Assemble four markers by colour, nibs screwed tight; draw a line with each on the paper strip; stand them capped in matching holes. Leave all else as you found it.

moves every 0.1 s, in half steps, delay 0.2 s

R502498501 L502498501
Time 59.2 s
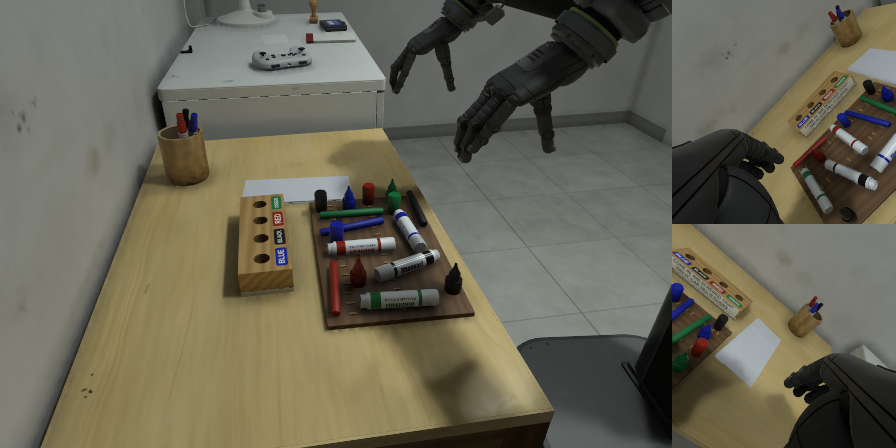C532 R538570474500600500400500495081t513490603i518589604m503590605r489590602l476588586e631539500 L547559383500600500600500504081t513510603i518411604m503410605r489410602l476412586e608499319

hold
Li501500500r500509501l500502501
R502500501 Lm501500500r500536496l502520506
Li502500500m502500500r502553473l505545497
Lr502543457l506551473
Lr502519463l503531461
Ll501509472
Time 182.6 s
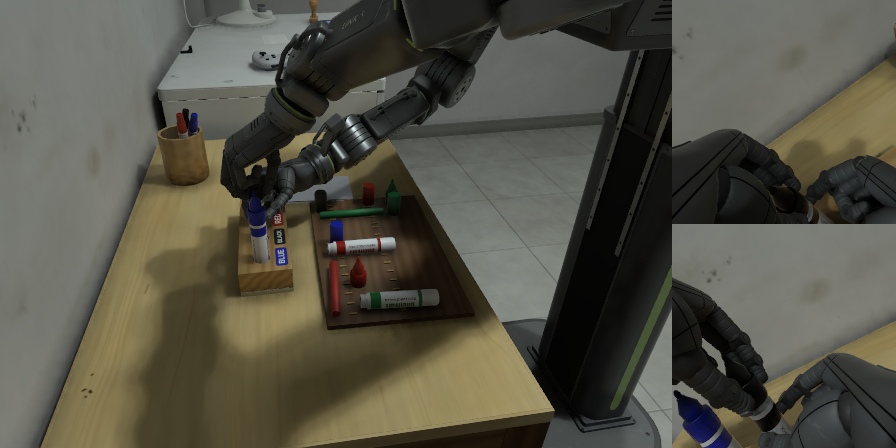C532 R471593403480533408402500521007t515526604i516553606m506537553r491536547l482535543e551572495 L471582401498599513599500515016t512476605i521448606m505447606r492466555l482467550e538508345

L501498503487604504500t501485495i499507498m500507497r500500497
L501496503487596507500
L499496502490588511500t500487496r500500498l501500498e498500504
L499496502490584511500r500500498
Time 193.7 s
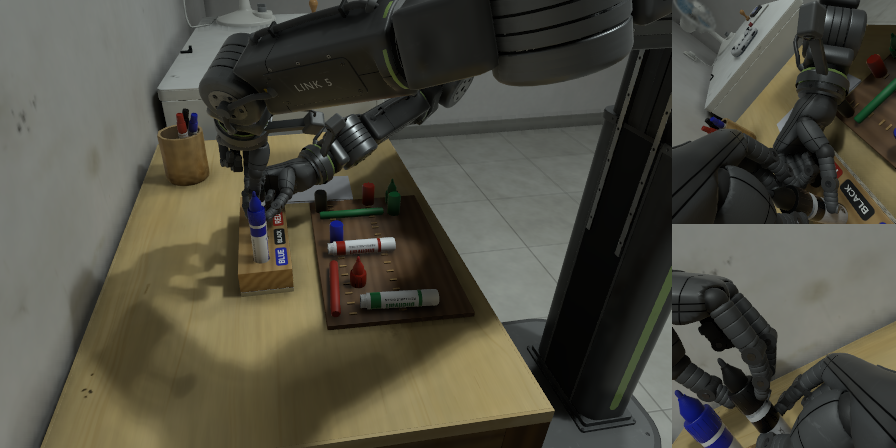C532 R471593402480533408402500521007t516525605i516552605m506537553r491536547l482535543e551572495 L471582401488599499507499400014t513476604i521448606m505451605r492466550l482467545e539516346

L504498500506586514500
L504496500503546508500
Lt500492498i498507498m500502499r500499499l500499499
hold
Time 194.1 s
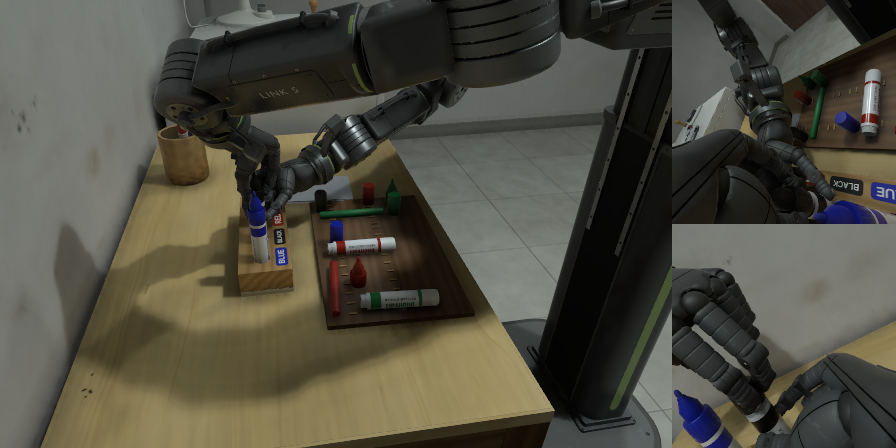C532 R471593402480533408402500521007t516525605i516552605m506537553r491536547l482535543e551572494 L471582401482598512446501416014t513476604i521448605m505450605r492466548l482466544e533520358

hold
L502498501498498499500
L501500503498488499500t500496499i500503499m500501500
L501498503497472496500t500501500i501500500m500499500
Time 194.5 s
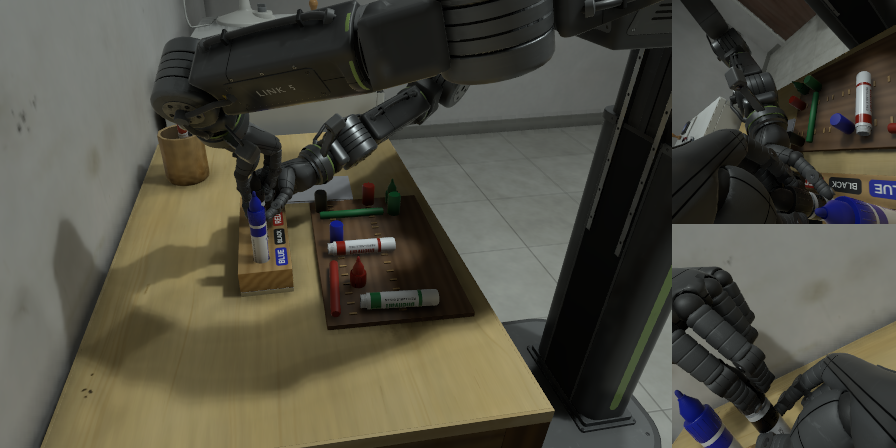C532 R471593402480533408402500521007t516525605i517552605m506537553r491536547l482535543e551572494 L471582401482597513442500418015t513476604i520447606m505450605r492465547l482465543e532520360

L501498503496436491500i500499500e520488452
L502498501496402487500t500502500i499498500m500499500
L503498504497380483500t500502500i499498500m500498500
L503498504500370482500t500503500i500497500m500497500e531460435
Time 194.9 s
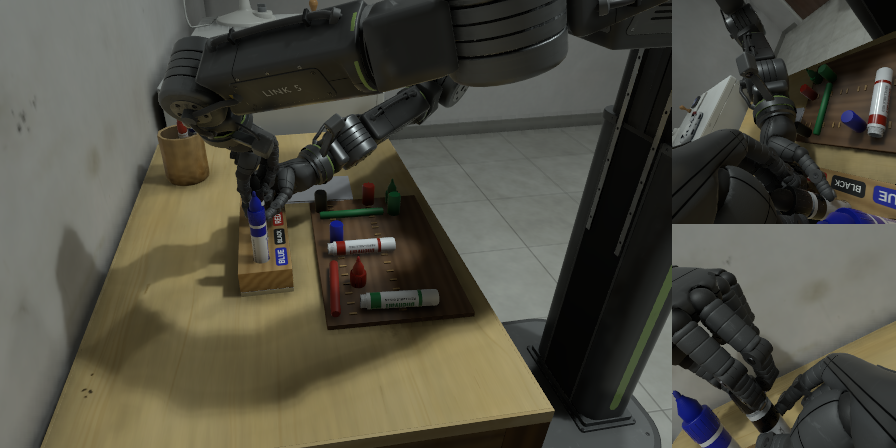C532 R471593403480533408402500521007t516525605i516552605m506537553r491536547l482535543e551572495 L471582401483598507462500407018t513478604i520446606m505448605r492465547l482465543e533519356

L501496503505370482500i500497500m500496499
L501496503508372484500i500497500r500500501l500500501
Re498500499 L501496503511386488500m500497500r500500503l500501503e490408502
L501496503512402490500r500501503l500501502
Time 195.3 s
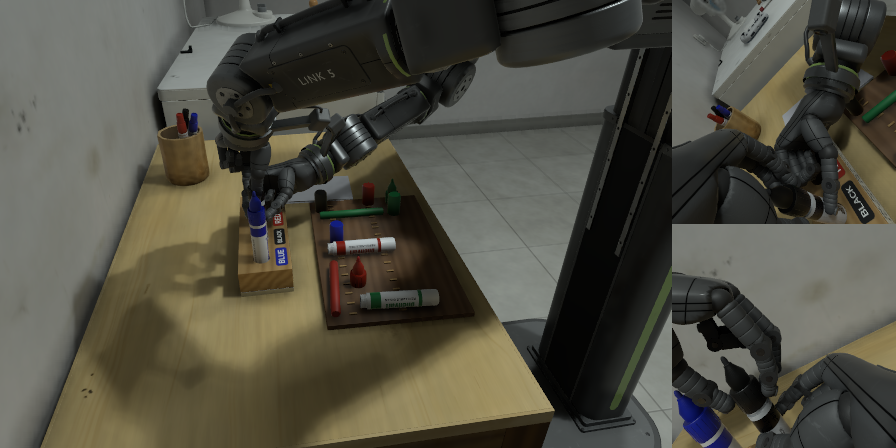C532 R471593403480533408402500521007t516525605i516552605m506537553r491536547l482535543e551571495 L471583401491600496526499403024t513480604i520443606m505445605r492465547l482465543e539513345

L504496502511416492500r500501506l501501504e482430527
L504498500514412491500m500499500r500501504e500488500
L504498500515396492500t500499500r500500504l500500503
L499498497520378497500
